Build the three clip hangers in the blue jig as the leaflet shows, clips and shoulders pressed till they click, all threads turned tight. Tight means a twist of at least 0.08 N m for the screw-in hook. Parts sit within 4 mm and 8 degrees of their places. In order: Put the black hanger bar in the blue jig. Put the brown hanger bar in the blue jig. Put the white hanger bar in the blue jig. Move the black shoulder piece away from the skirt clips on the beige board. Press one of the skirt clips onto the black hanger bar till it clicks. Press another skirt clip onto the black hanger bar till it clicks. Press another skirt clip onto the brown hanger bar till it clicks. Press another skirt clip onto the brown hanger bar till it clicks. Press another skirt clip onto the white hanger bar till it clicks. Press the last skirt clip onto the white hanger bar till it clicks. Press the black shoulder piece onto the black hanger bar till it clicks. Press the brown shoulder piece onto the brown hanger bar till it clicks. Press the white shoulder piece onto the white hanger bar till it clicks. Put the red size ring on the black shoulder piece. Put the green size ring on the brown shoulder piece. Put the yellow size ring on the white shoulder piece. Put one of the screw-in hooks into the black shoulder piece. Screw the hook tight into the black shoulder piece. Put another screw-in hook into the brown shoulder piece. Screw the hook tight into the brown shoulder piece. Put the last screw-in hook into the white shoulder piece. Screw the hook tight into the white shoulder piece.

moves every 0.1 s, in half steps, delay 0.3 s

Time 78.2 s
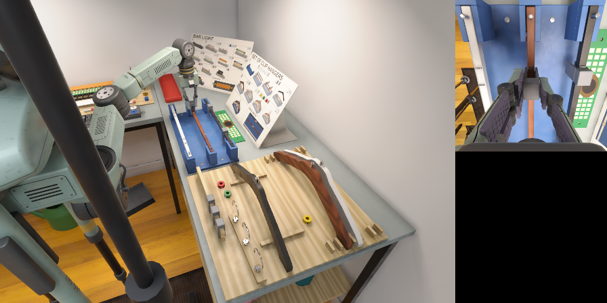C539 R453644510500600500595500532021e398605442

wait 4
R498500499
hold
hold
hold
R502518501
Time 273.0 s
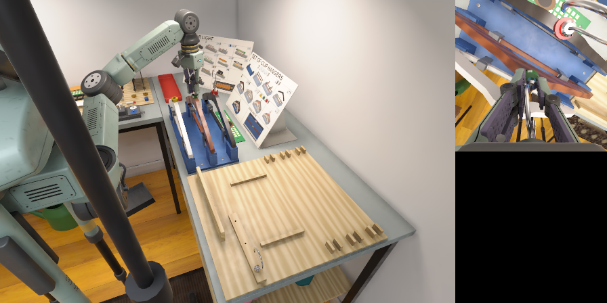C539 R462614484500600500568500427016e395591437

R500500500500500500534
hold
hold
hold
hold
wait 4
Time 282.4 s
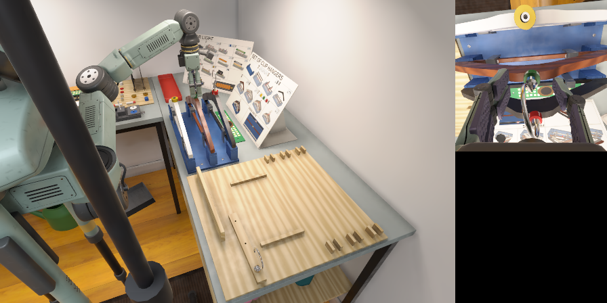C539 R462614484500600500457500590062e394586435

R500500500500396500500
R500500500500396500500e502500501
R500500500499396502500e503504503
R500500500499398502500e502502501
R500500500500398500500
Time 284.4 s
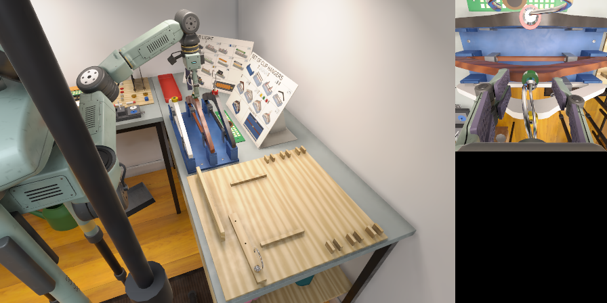C539 R462614484500600500533500405054e394587435

hold
R500498500500500500464
hold
R500500500
hold
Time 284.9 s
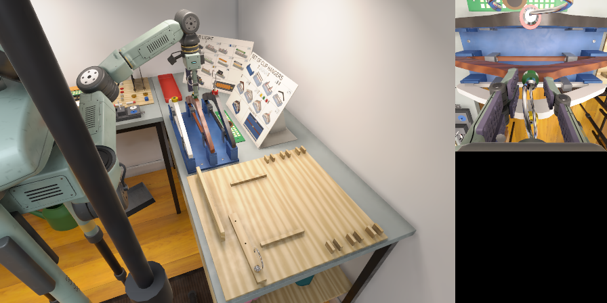C539 R462614484500600500532500405035e394587435

hold
hold
hold
hold
hold
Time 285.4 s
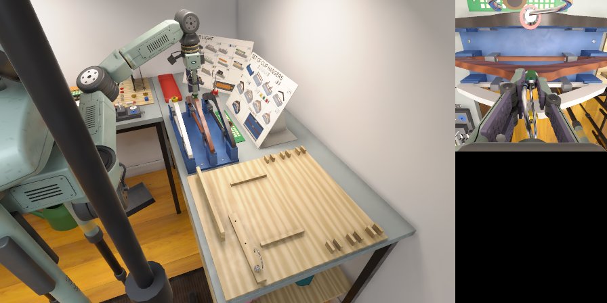C539 R462614484500600500532500405016e394587435

hold
R500500500500508500500
R500500500500544500500e500498500
R500500500500582500500e501496498
R500500500500600500500
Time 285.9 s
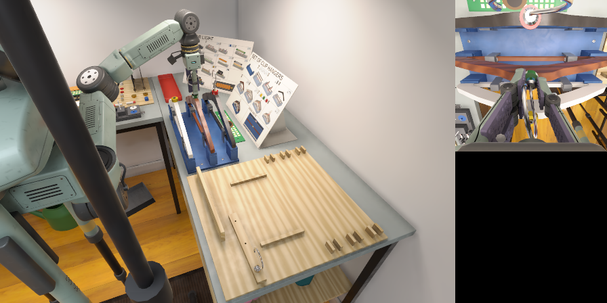C539 R462614484500600500530500405016e394587435

R500500500500604500500
R500500500500604500500
R500500500500604500500e502506504
R500500500500602500500e500492497
R500500500500602500500
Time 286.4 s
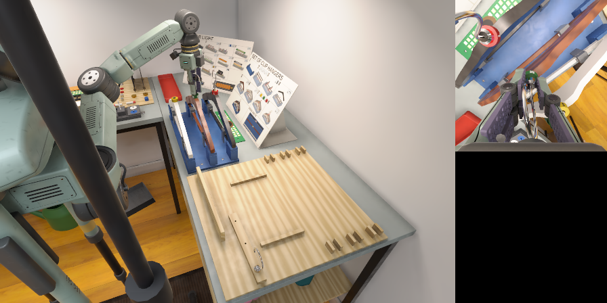C539 R462614484500600500444500417016e395589436

R500500500500602500500
R500500500500604500500e500498500
R500500500500606500500e498490496
R500500500500602500500
R500500500498602499500
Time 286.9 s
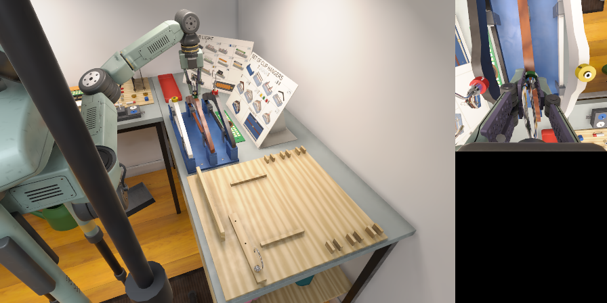C539 R462614484500600500400500500016e395588436

R500500500500606500500e498496499
R500500500500602500500
R500500500500602500500
R500500500500606500500e502502501
R500500500500604500500e497488495
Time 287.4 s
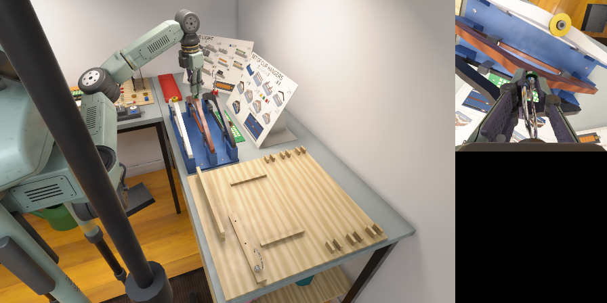C539 R462614484500600500444500583016e394588436

R500500500500604500500
R500500500500604500500
R500500500500602500500e501498498
R500500500500602500500e499490494
R500500500500602500500
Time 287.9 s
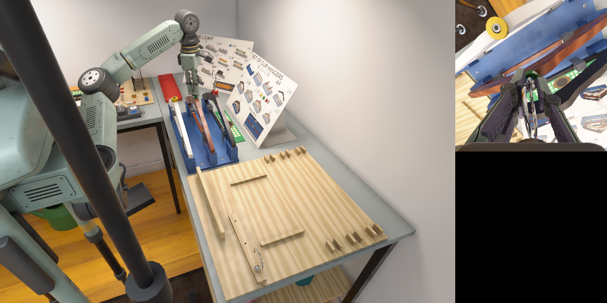C539 R462614484500600500539500592016e395589436

R500500500500604500500
R500500500500606500500e498494499
R500500500500602500500
R500500500500602500500
R500500500500602500500
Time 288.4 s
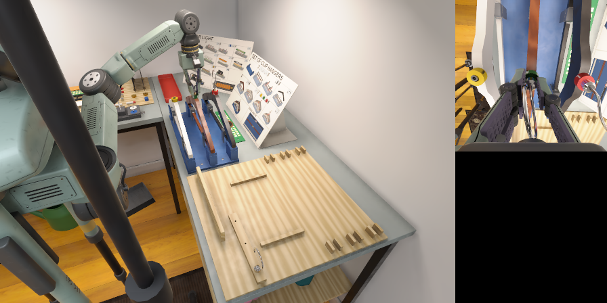C539 R462614484500600500598500519016e394588436

R500500500500602500500
R500500500500598500500
R500500500500558500500
R500500500500520500500
hold
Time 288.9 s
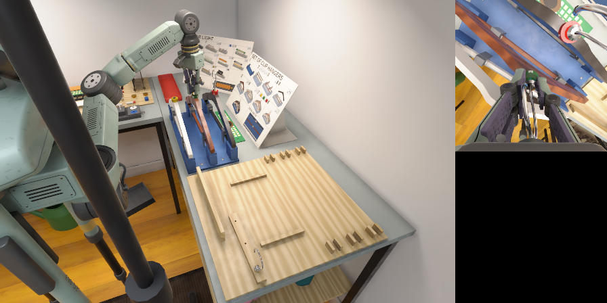C539 R462614484500600500572500430016e395592438

hold
R500500500500500500534
hold
hold
hold
hold
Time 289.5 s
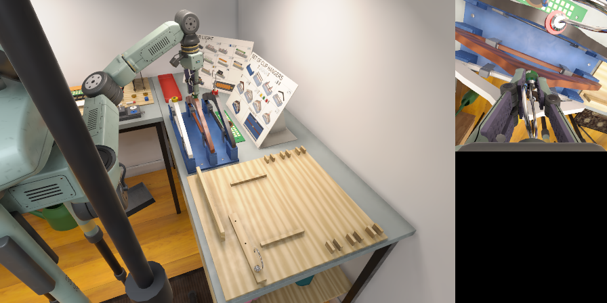C539 R462614484500600500565500424018e395592438

hold
hold
hold
R500500500500492500512
R500500500500454500500e497490495
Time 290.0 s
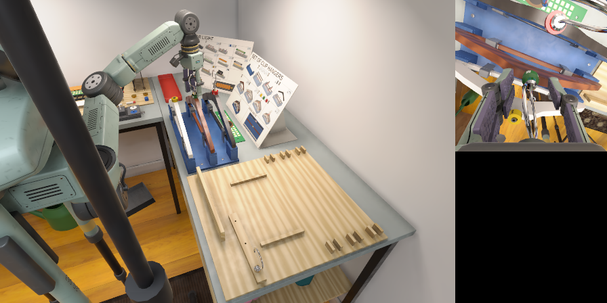C539 R462614484500600500565500424050e395592438

R500500500500416500500
R500500500500398500500
R500500500500394500500
R500500500500394500500
R500500500500394500500
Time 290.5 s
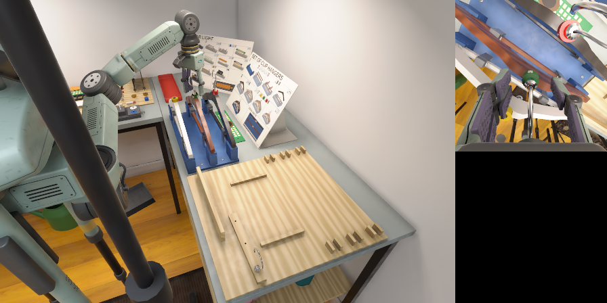C539 R462614484500600500591500458062e395589437

R500500500500392500500
R500500500500394500500e500496497
R500498500500394500500
R500500500500396500500e500500500
R500500500500394500500e499502502
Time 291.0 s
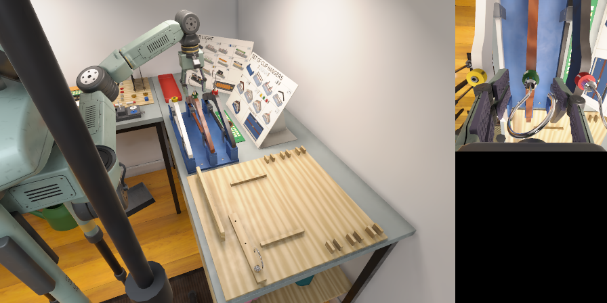C539 R462614484500600500583500555062e394586435

R501500498500394500500e500506503
R500500500500396500500
R500500500500394500500e500500500
R500500500502394501500e500504503
R500500500500396500474
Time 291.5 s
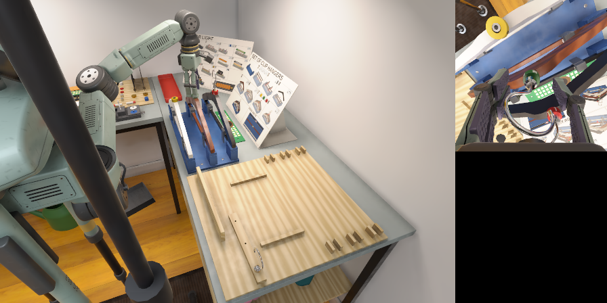C539 R462614484500600499499501600062e394586435

R500500500500394500500e500500500
R500500500500402500500
R500500500500440500500
R500500500500480500500
R500500500
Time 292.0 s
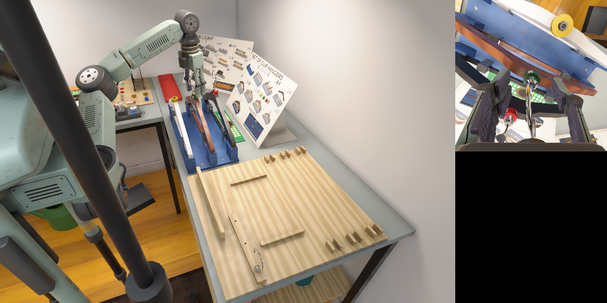C539 R462614484500600500415500553051e394586435

R500500500500500500464
hold
hold
hold
hold
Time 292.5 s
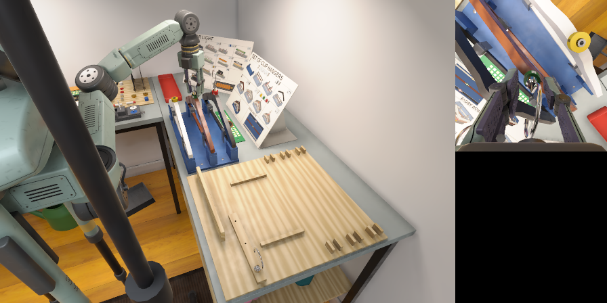C539 R462614484500600500407500537035e394586435

hold
hold
hold
hold
hold
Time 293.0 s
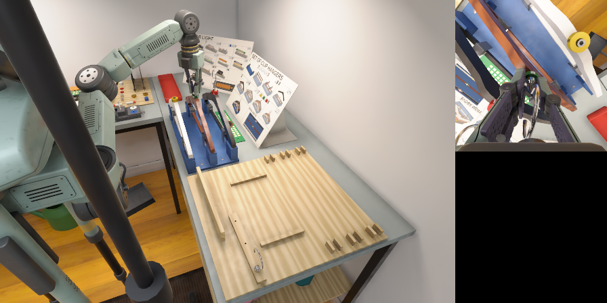C539 R462614484500600500407500537016e394586435

R500500500500508500500
R500500500500546500500
R500500500500584500500
R500500500500600500500
R500500500500606500500
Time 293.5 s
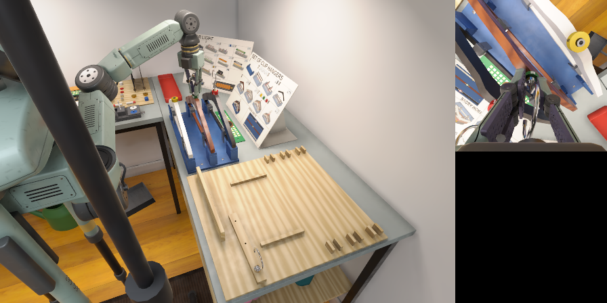C539 R462614484500600500410500544015e394586435

R500500500500606500500e500496497
R500500500500606500500
R500500500500604500500
R500500500500606500500e500500500
R500500500500608500500e498490496
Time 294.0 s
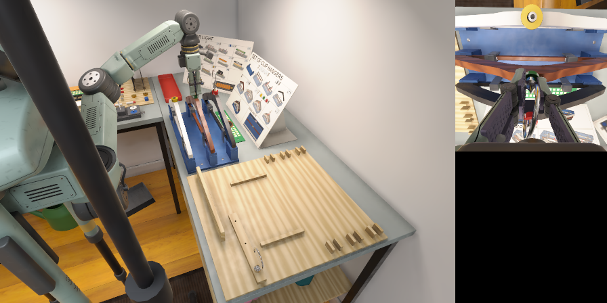C539 R462614484500600500485500599015e394588436

R500500500500604500500
R500500500500608500500e500506503
R500500500500606500500e498494496
R500500500500604500500
R500500500500606500500
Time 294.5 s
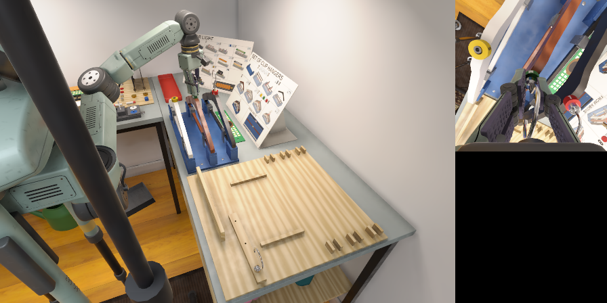C539 R462614484500600500582500557015e395589436

R500500500500606500500e500498500
R500500500500608500500e497490495
R500500500500606500500
R500500500500600500500
R500500500500562500500
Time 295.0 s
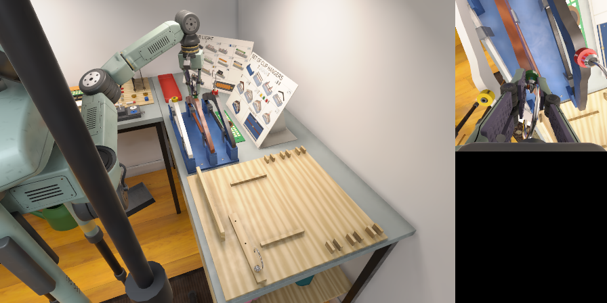C539 R462615484500600500596500471015e394588436

hold
R500500500500504500500
hold
hold
R500500500500498500534
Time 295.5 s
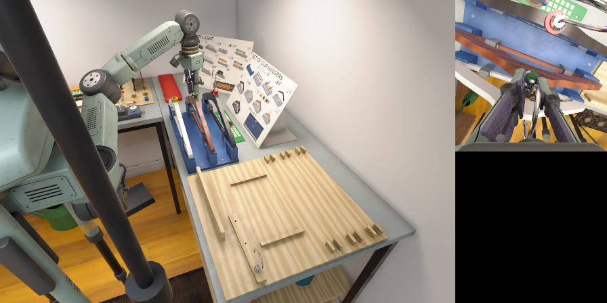C539 R462615484500600500564500424015e395590437

hold
hold
hold
hold
hold
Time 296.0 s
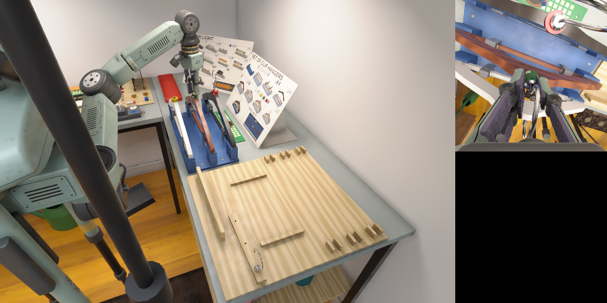C539 R462615484500600500565500424029e395590437

hold
hold
R500500500500494500512
R500500500500460500500
R500500500500422500500
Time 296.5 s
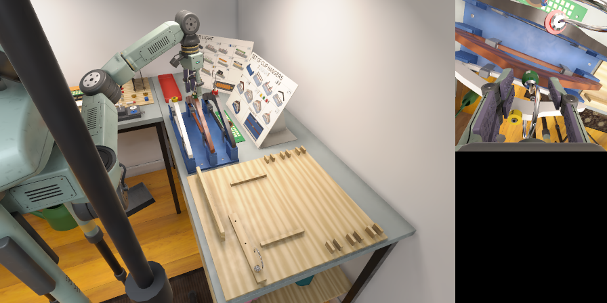C539 R462615484500600500565500424050e395590437

R500500500500406500500
R500500500500402500500
R500500500500402500500
R500500500500402500500e498496499
R500498500500402500500
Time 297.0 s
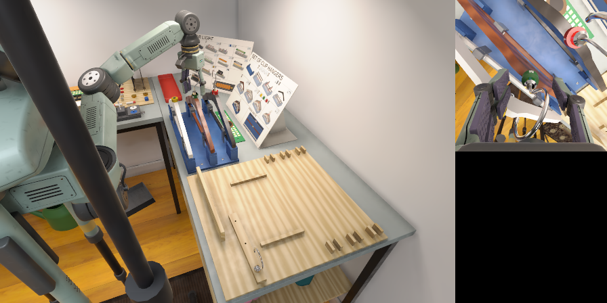C539 R462615484500600500596500471062e394587435

R500500500500402500500e500500500
R500500500500402500500
R500500500500404500500e500504503
R500498500502404501500
R501500498500400500500e500502500
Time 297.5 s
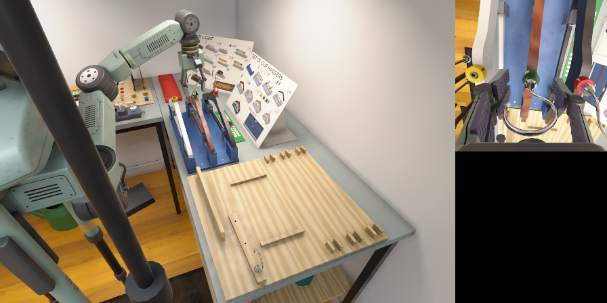C539 R462615484500600499580501560062e394586435

R500500500500404500500
R500500500500404500474e500504503
R500500500500402500500
R500502500500408500500e499504502
R500500500500442500500
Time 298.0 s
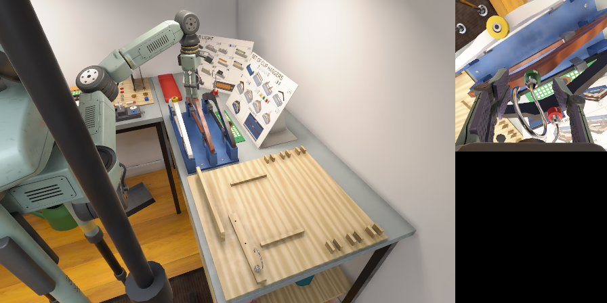C539 R462614484500600500501500600062e394586435

R500500500500480500500
hold
R500500500500500500465
hold
hold
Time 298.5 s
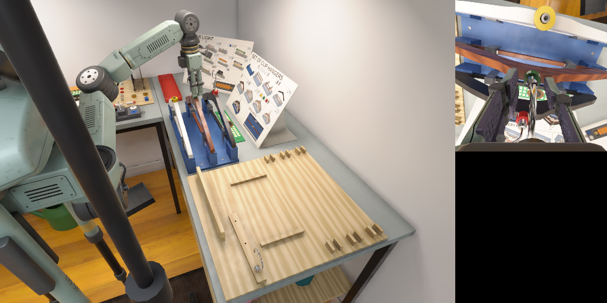C539 R462615484500600500450500586036e394587435

hold
hold
hold
hold
hold
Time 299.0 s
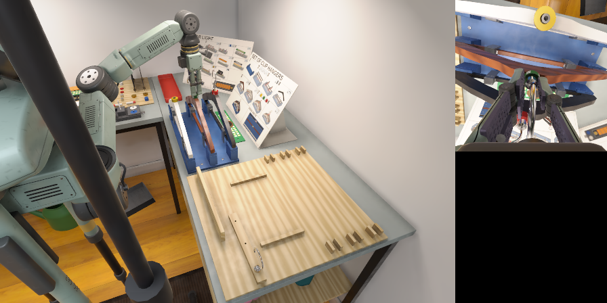C539 R462615484500600500450500586017e394587435

hold
hold
R500500500500508500500
R500500500500544500500
R500500500500584500500
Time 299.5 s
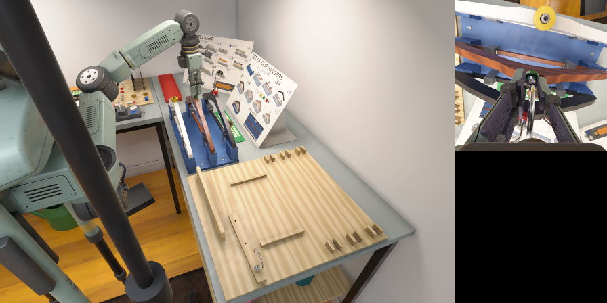C539 R462615484500600500450500586016e394587435

R500500500500600500500
R500500500500604500500e500500500
R500500500500606500500
R500500500500604500500
R500500500500604500500e500494497
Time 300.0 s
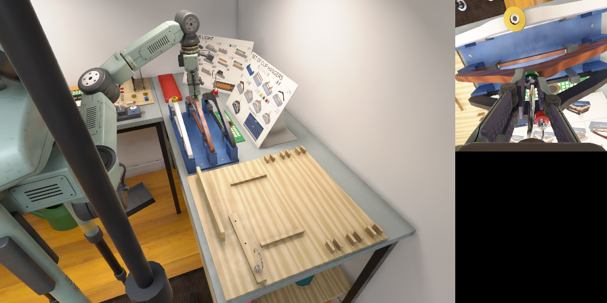C539 R462615484500600500510500600015e394588436

R500500500500598500500e498484493
R500500500500560500500
R500500500500520500500
hold
hold
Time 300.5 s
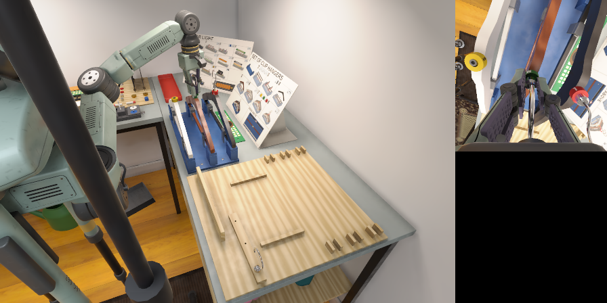C539 R462615484500600500586500550015e394588436

R500500500500510500500
R500500500500518500500
R500500500500522500500
R500500500500522500500
R500500500500522500500
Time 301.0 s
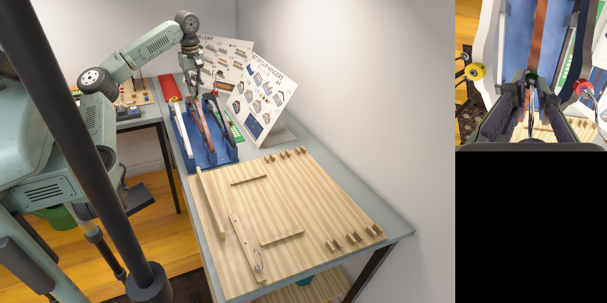C539 R462615484500600500589500545015e394588436

R500500500500522500500
R500500500499522502500
R500500500499520502500
R500500500500512500500
hold
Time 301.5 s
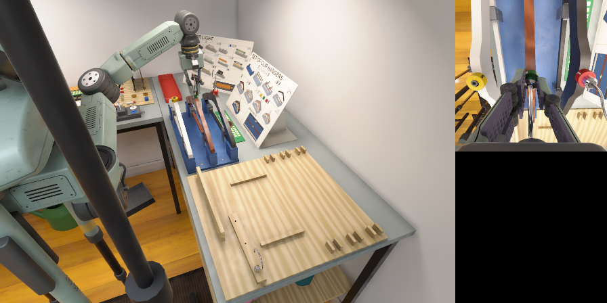C539 R462615484500600500597500526015e394589436

hold
R500500500500502500524
hold
hold
hold
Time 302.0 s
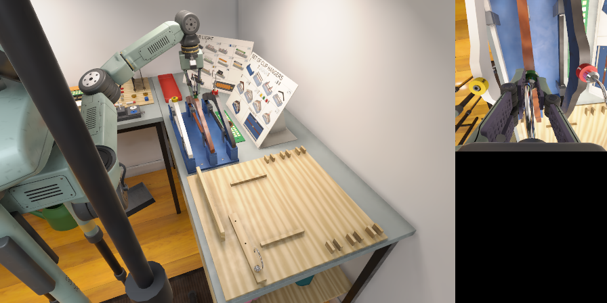C539 R462615484500600500598500520015e394589436

hold
hold
hold
hold
R506496487500488500500
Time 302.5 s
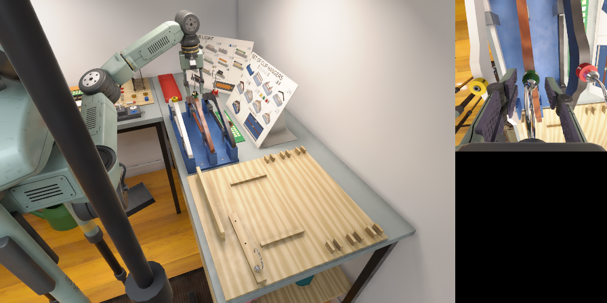C539 R462615484500600500598500519040e394589436

R510492472500476500500
R514490457500482500500
R520492444500494500496
R523496434
R526500421
R527506411
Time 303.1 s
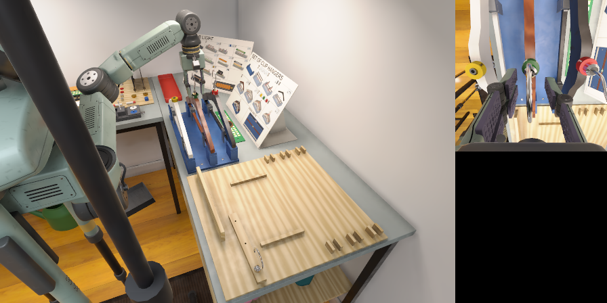C539 R465613477500600500595500530040e393587435

R530512403
R534514399e499490494
R533514400e507498501
R532514397e515504507
R532516397498498499500e519498505
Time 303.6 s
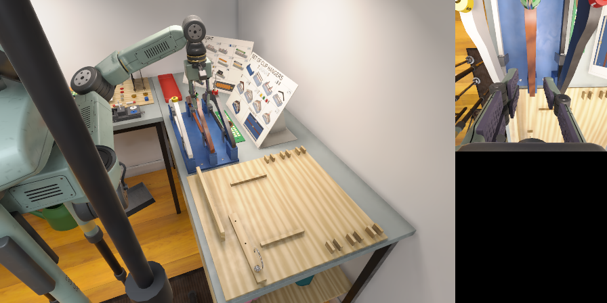C539 R472615453500600501595500530036e391586434

R533516400e528500507
R534516399e538500508
R534516399497500500500e540490505
R533516400e552500509
R532516397e564510514
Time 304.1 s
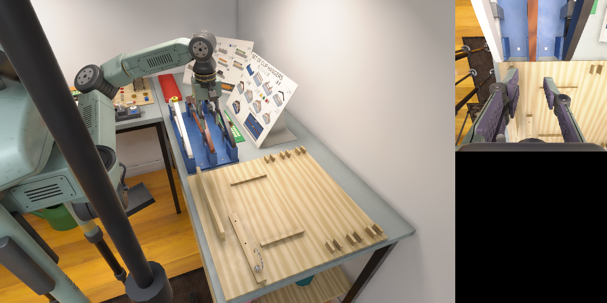C539 R481619425500600501595500531036e397585435

R534516399
R534516399
R533516400e575492497
R532518397e589504498
R534518399e590498491
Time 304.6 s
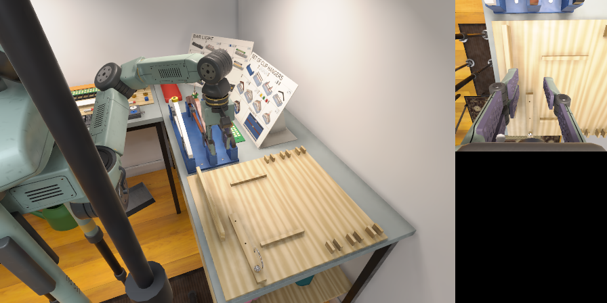C539 R491624395500600501595500531036e413583436

R532518397498498499500e600506486
R531516399e600508479
R533518400e605516473
R533518400e601508462
R534520399e602512454
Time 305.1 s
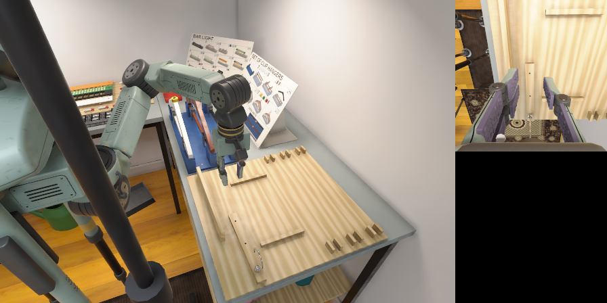C539 R499628369500600500595500532036e440583432

R533520400e600516447
R531522402e589508441
R530524406e581514442
R525524422e573530449
R518524450e547528468
